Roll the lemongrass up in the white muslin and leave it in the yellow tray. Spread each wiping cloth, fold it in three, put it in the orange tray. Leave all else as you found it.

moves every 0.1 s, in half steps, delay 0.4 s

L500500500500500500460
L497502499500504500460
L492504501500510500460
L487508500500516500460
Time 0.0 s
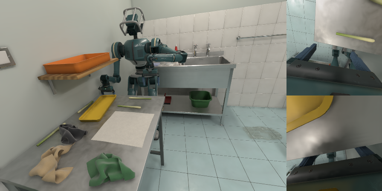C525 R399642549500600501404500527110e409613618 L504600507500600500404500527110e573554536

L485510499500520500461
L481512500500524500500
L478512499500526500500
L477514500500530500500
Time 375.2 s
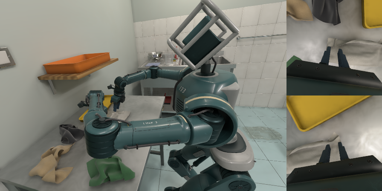C525 R439618449469594512535500594026e511569495 L424613394475595519550496586024e467559313

R502496474497500492500e485492480 L513492481507534496500
R501498472497500491500e484492478 L513490481507534496500
R501498472497500491500e483492476 L513490481508534497500
R501498472497500491500 L510492480508534499500e509506478
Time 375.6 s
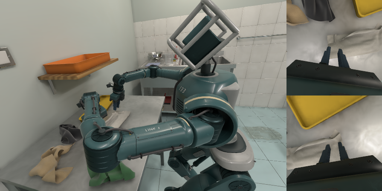C525 R440615446474596510535500594026e509568492 L427610390484594529570490570024e469562306

R503498472497500491500 L509496482511532502500e511508475
R503498472496500493500 L505498484516528505500e513516470
R501500472496500493500 L506504485520528508500e516520467
R500502470497500491500 L505504484520528508500e518522466
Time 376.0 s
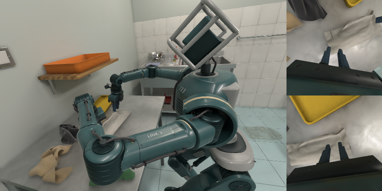C525 R440614440480598508536499593026e505566487 L429609386495593537585485550024e471564301

R499502473497500492500 L507502483520528508500
R499502473497498492500 L505500484520528508500
R499504473497500492500 L505502484518528509500
R499506473496500493500 L506502485518528509500
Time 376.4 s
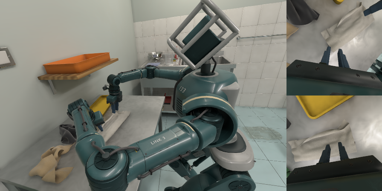C525 R441614434486599506536500593026e503566482 L431609383500587549595485528024e475568294

R500506475496500495500 L507502485520528508500
R499504477498500494500 L507502485517526507500
R499504477498500494500 L506502485515524507500
R499504479498500494500 L504500488515522506500
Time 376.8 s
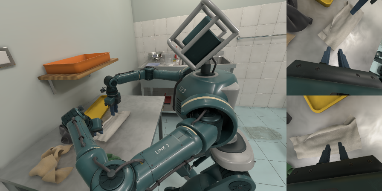C525 R441615428492600504535499594026e500567477 L432609379506580560599488506024e478573289

R501502483498500494500 L504500488512518504500
R499502485 L504500488510516505500
R500502487499500498500 L506502492510514503500
R499502490499500498500 L502500495507510502500
